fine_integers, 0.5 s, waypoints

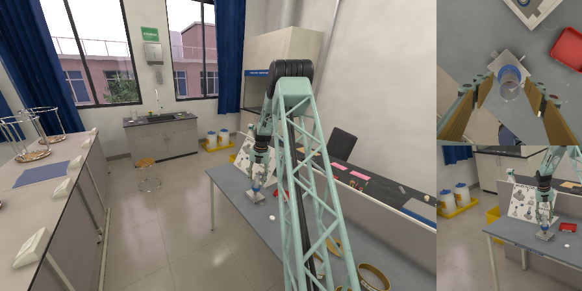R 722 -498 152, 0 0 -100, -78 -63 0, 70. Camera 61 166 829, 80 -44 -41, -48 -88 0
72240,-49830,15247,28317,-13550,4,7046

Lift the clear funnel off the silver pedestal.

72288,-49866,15156,28321,-13549,-19,3050
